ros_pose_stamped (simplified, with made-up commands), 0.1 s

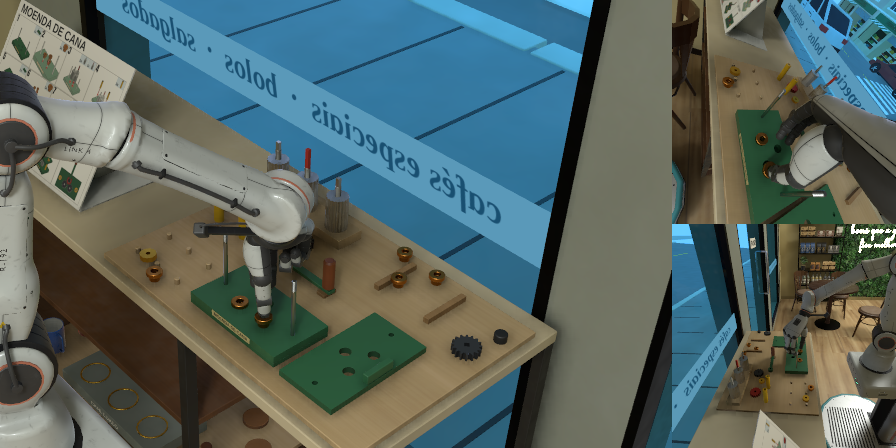R 508 -6 85, 0 0 -100, 64 76 0, 51, tips 19 26 178, 34 99 178, 9 99 178, -14 57 94, -30 56 84. Base. Camera -379 -1063 1176, 58 58 -57, 73 -68 5
pose: {position: {x: 0.5080, y: -0.0064, z: 0.0854}, orientation: {x: -0.343, y: -0.939, z: 0.000, w: 0.001}}
gripper: {position: 0.0513}
thumb: {thumb_x: 0.0190, thumb_y: 0.0262, thumb_z: 0.1780}
index: {index_x: 0.0338, index_y: 0.0987, index_z: 0.1781}
middle: {middle_x: 0.0089, middle_y: 0.0987, middle_z: 0.1777}
ring: {ring_x: -0.0142, ring_y: 0.0572, ring_z: 0.0937}
little: {little_x: -0.0301, little_y: 0.0555, little_z: 0.0843}
base: {forward: 0.0000, left: 0.0000, turn_left: 0.000}

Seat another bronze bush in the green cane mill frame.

pose: {position: {x: 0.4970, y: -0.0183, z: 0.0939}, orientation: {x: -0.343, y: -0.939, z: 0.000, w: 0.001}}
gripper: {position: 0.0450}
thumb: {thumb_x: 0.0210, thumb_y: 0.0332, thumb_z: 0.1770}
index: {index_x: 0.0337, index_y: 0.0982, index_z: 0.1781}
middle: {middle_x: 0.0089, middle_y: 0.0992, middle_z: 0.1785}
ring: {ring_x: -0.0142, ring_y: 0.0572, ring_z: 0.0939}
little: {little_x: -0.0299, little_y: 0.0558, little_z: 0.0839}
